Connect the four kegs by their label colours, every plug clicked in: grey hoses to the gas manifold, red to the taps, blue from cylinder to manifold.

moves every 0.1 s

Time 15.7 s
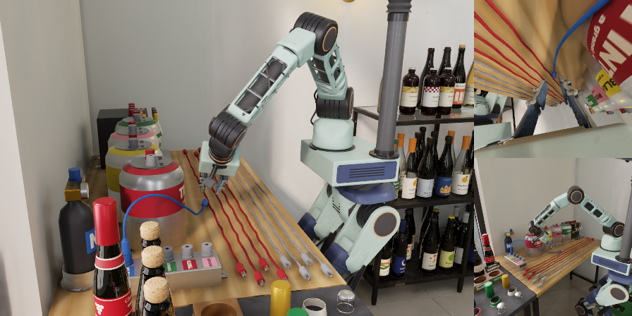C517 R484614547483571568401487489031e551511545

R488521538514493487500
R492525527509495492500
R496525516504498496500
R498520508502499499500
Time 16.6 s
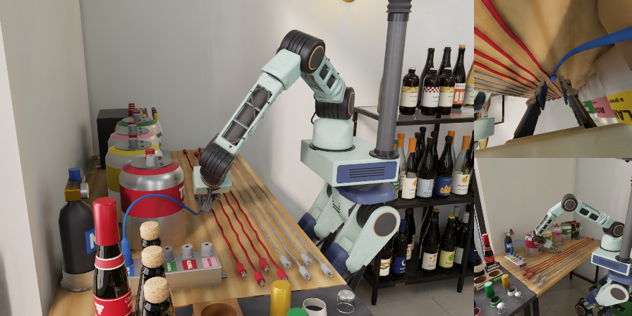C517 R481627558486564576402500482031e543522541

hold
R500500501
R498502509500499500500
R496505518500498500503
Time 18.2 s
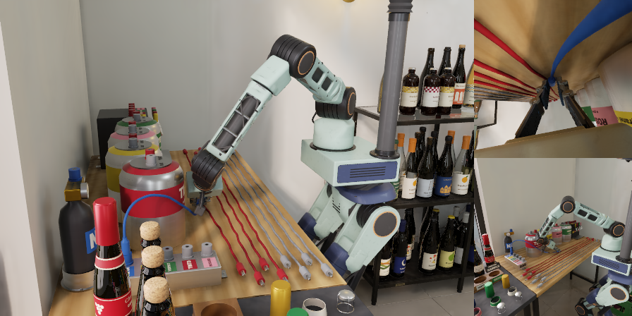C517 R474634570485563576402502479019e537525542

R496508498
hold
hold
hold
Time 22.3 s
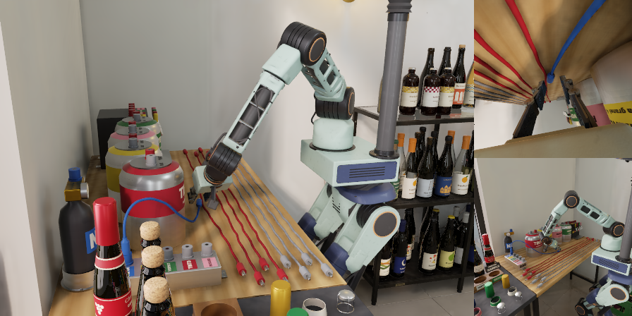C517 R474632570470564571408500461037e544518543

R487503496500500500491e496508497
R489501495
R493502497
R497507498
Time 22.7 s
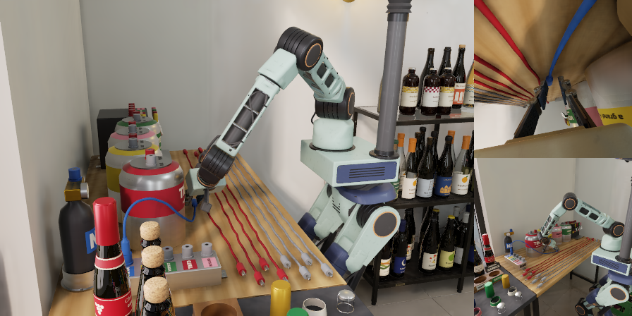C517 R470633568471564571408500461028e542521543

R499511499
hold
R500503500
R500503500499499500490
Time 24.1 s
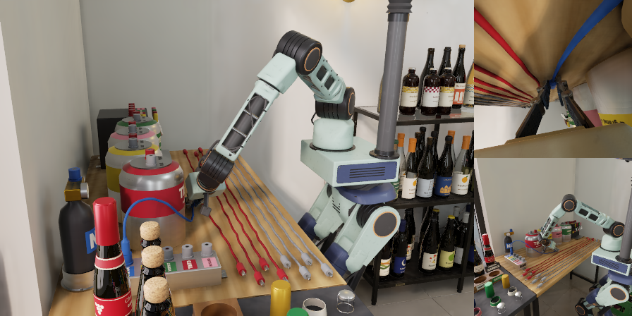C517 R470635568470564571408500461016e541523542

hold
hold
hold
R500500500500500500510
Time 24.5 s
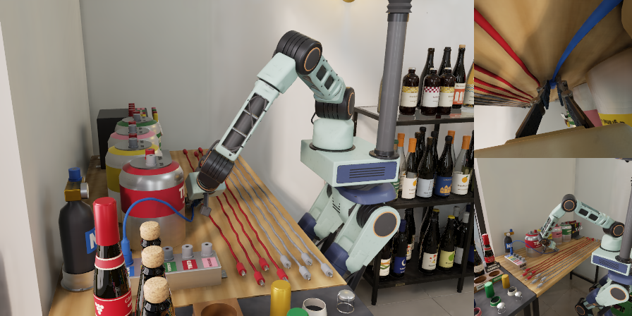C517 R470635568470564571408500461016e541523542

R500500500500500500508
hold
hold
R499501500500501500500
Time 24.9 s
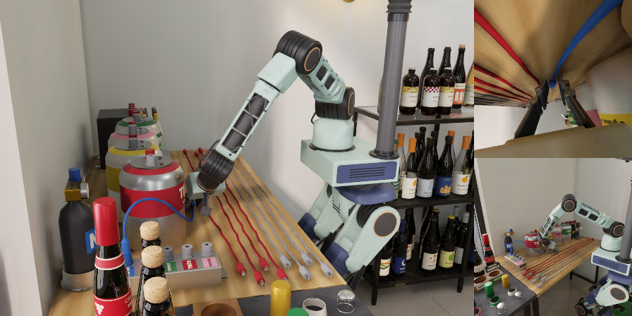C517 R470635568470564571408500462025e541523542

R498500502499505500500
R497500503499506500500
R497501505500504500500
R498502505
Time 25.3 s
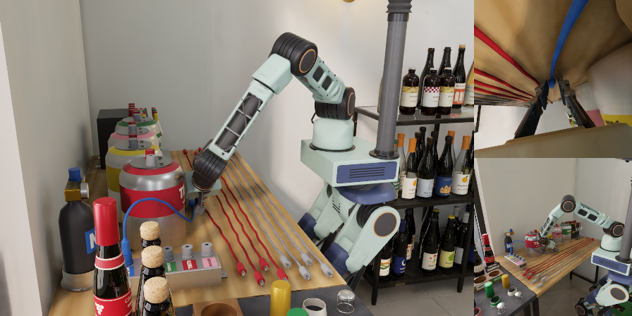C517 R469635569475564573405500468024e538524542

R499502504
R499503503
R499503502500500500490
R499503502500500500490
R499503502500500500490
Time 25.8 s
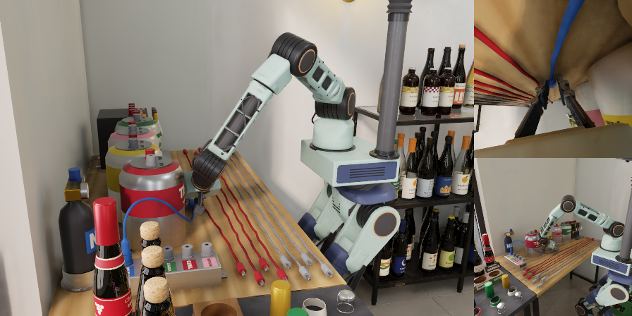C517 R469635570475564573405500468018e538524543

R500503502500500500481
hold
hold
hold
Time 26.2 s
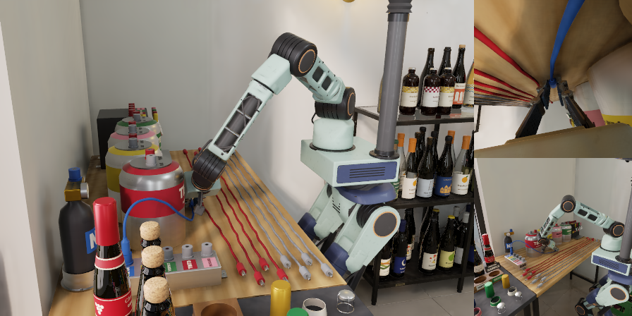C517 R469635570475564573405500468017e538524543

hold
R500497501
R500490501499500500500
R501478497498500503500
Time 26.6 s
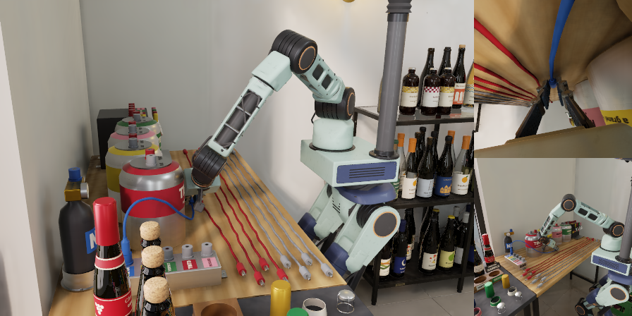C517 R469632570475565572405499468017e539522543

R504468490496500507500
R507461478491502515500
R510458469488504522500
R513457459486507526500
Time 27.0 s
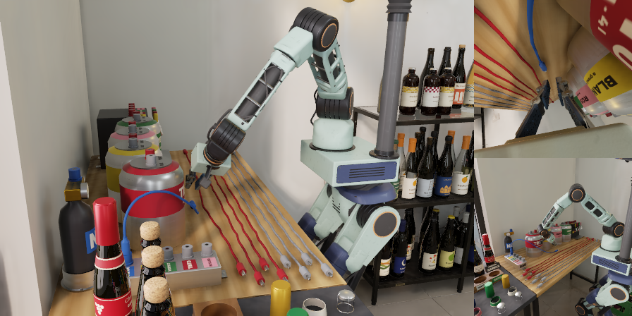C517 R472615559460567563408470474014e552509547

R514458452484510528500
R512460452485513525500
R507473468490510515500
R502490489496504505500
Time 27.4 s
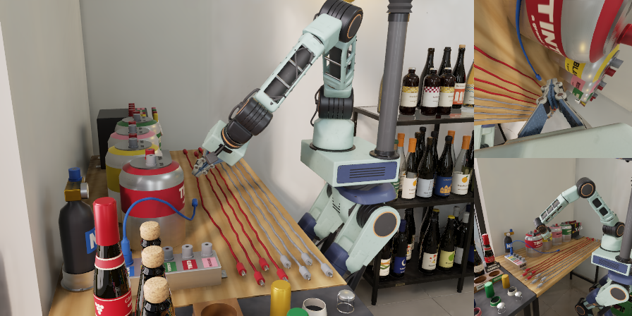C517 R477601543450565557419442494000e566503547

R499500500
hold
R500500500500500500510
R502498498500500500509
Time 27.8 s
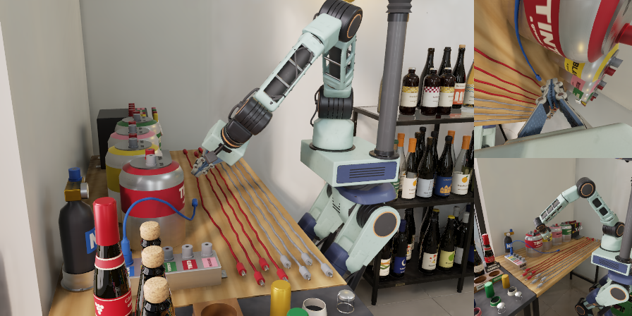C517 R477600543450565557419441496004e566503547

R505497495500500500515
R510496490501500500500
R514493485502500500515
R515497486507499500500
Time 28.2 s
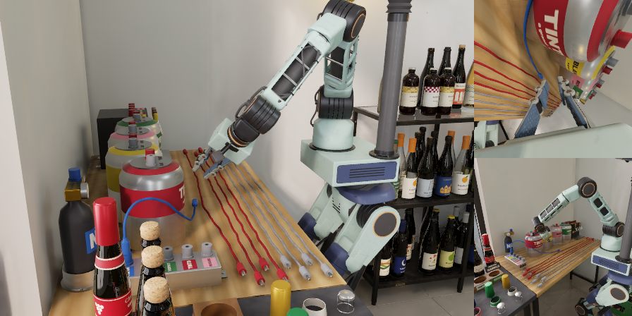C517 R482598538449563558419441494023e569503547

R513504493514497499507
R506514506521495496500
R498523520524492493500
R490528530520491486500
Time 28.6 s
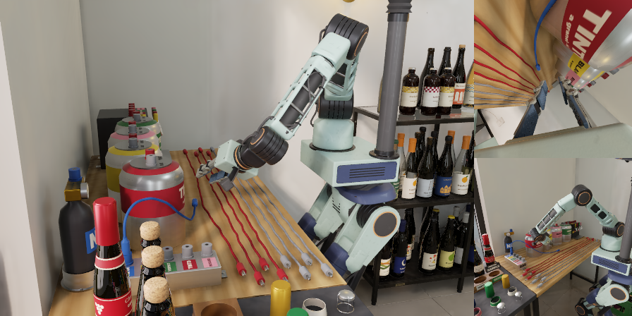C517 R483606543448547571417454469030e569513538

R487528535512494476500
R485527533504498471500
R486528529499502471500
R490527521497503478500
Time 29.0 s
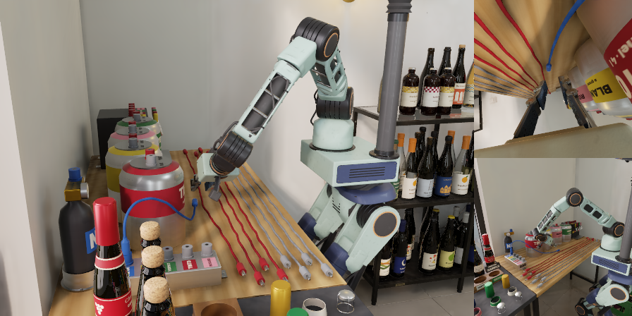C517 R477618557469560573406493466030e552514542

R493527514497502487500
R497523508498501494500
R499516503
R499508501
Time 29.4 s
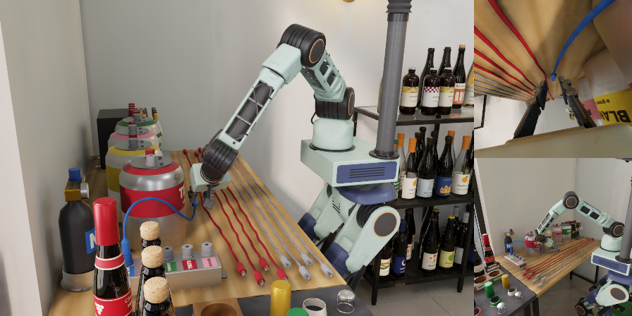C517 R476626559475564572405500467030e544518543

R500503501
hold
hold
R499500501
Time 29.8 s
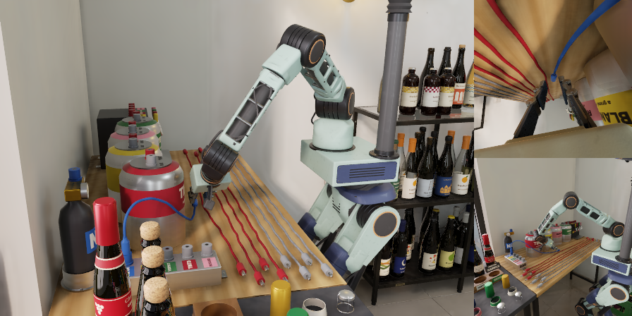C517 R476627560475565572405500467030e544519543

R496502509500501500500
R492504518500502500497
R489506524500503500500
R489507526501503500500e492504502
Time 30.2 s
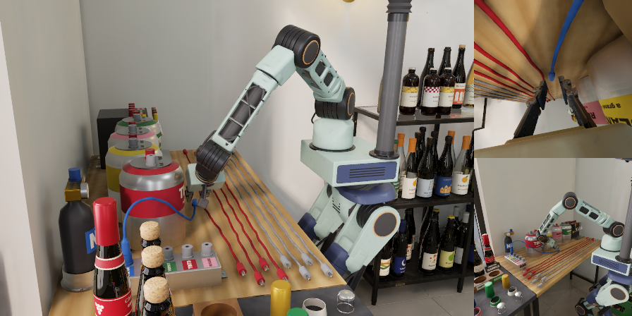C517 R472629568478564573404500471030e540519544

R491509520
R495510510
R495509505
R495506502
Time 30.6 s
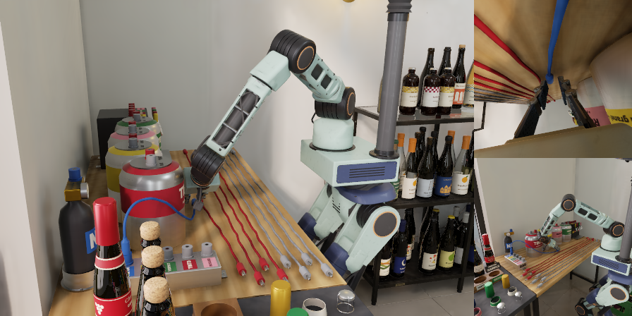C517 R469633572478564574404500471027e538522544

R497507500
R500509499
R500507499
R500503499499500500500
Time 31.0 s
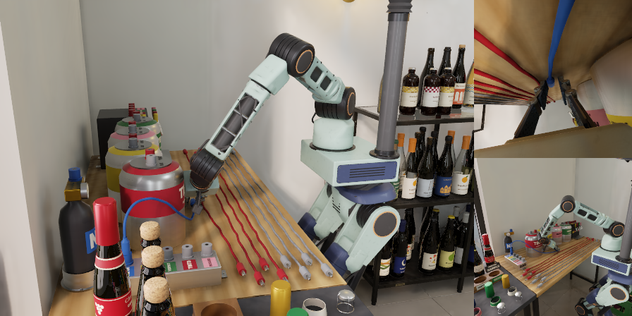C517 R469635572478563574404500472027e537524543

R500503499499500500490
R500504499499500500490
R499504499499500500490
R498503499499500500482
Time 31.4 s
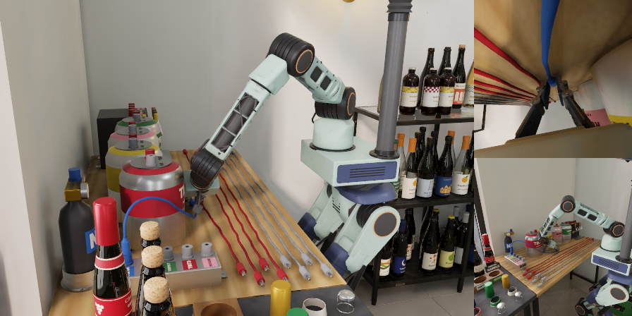C517 R469635573479564574404500472017e537524543

hold
hold
hold
R499503499
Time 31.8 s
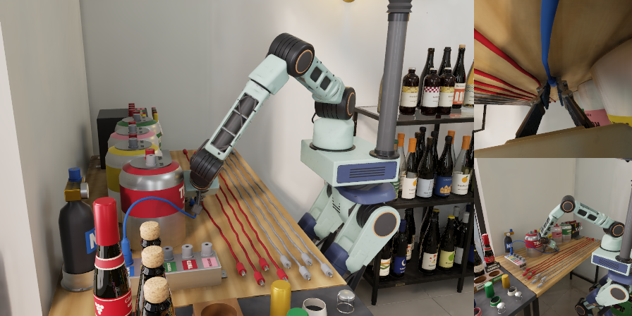C517 R469635573479564574404500472016e536524543

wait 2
R499498499
R499490498
R501477495498500503500
R504467490496500507500
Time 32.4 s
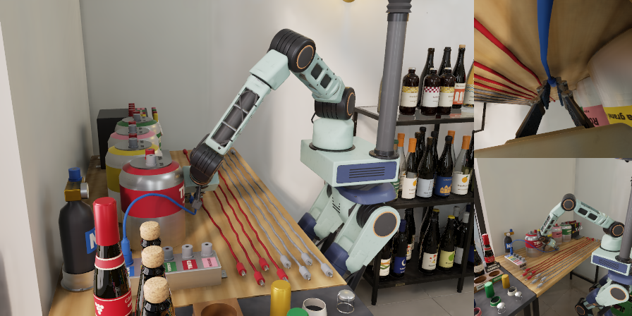C517 R469630571477565573404498472016e539520545

R507461479492502515500
R510459467488504522500
R513458458486507526500
R513459453486510527500
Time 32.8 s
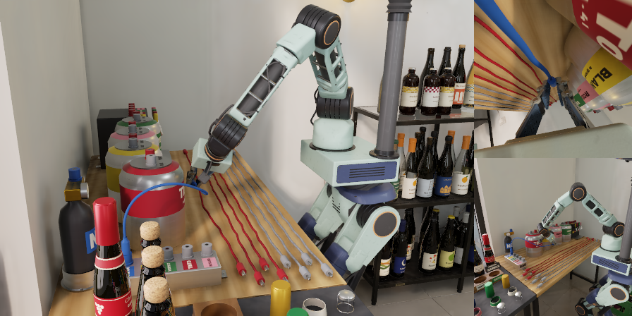C517 R473612558460567563409464481016e556506548

R512459451486513525500
R511458448484515523500
R510457450483516519500e521497498
R509456452482516514500e514498499
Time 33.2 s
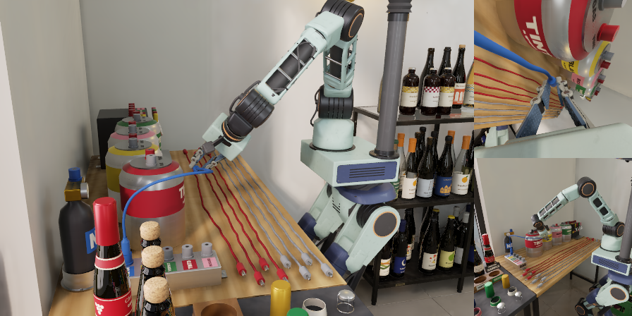C517 R478594536450566556426434512016e568502547

R509455452480516511500
R510455453479515509500
R510456455478513507500
R509456457477511505500
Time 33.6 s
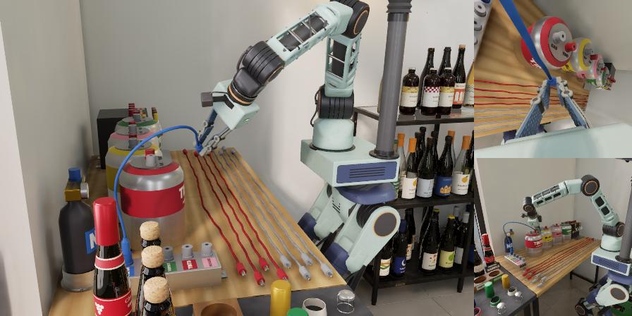C517 R483573515452576545442435549016e571500549

R502460461476510504500
R493467466476508504500
R478479474477506504500
R466487480477505505500
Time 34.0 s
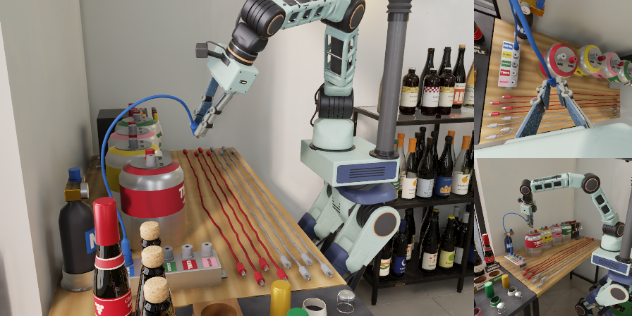C517 R480559500452585522454454576016e568497553

R455494486478504505500
R451499488479503505500
R448502488481502505500
R449502488483501505500
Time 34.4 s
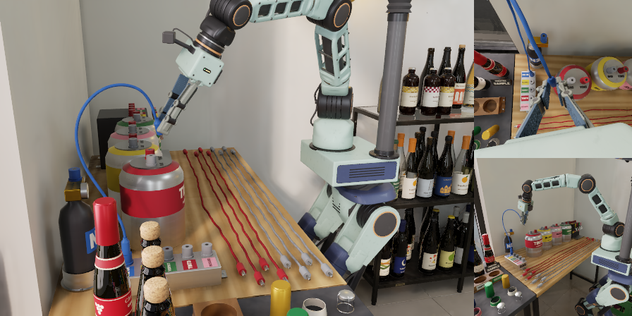C517 R460557494447585499461477589016e560497556

R449503487485501505500
R449503487487501504500
R448504485489500504500
R449505486491500504500
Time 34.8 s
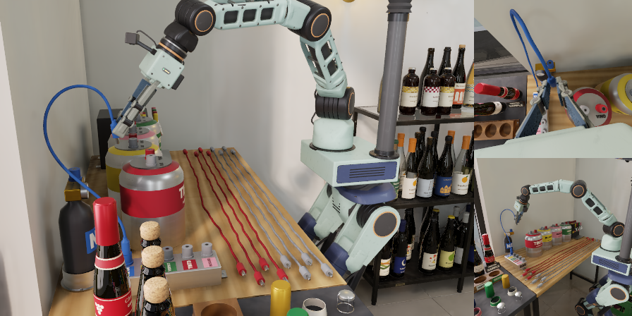C517 R438558487443580483464494593016e546504554

R455506486493500503500
R460507487495500502500
R471510492498500502500
R482511495
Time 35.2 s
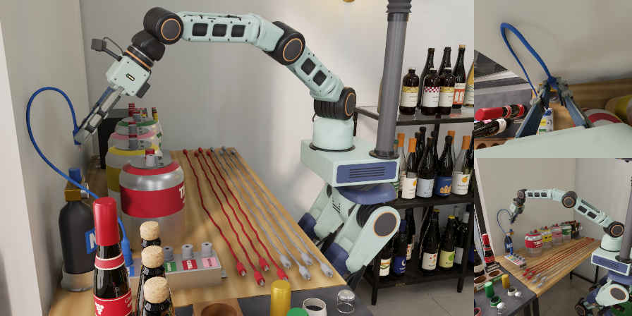C517 R421561482441577478464500593016e531518552

R491507497
R496505498
hold
R499500500
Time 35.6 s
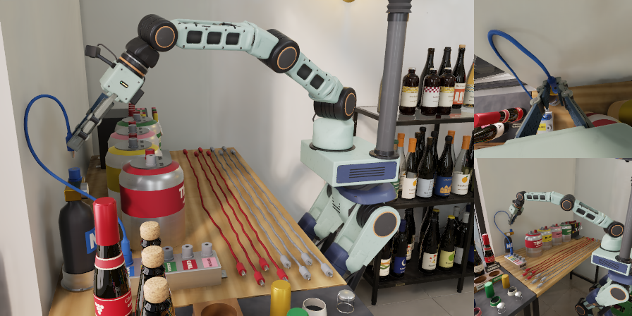C517 R419563481440577478464499593016e528522551

R499500501499500500500
hold
hold
R501505499
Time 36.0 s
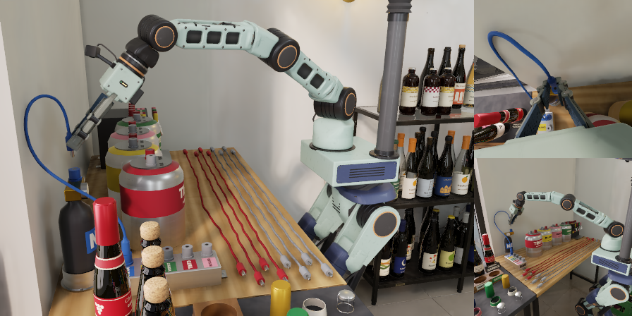C517 R418563481440577477464500593016e528522552

R501511499
R501515499500500499500
R501514500
R500514500
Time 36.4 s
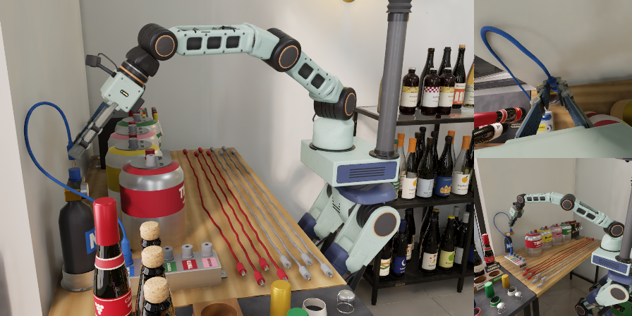C517 R419569481441577477464501593016e529521551

R501512499
R501511500
R501511500
R500512500
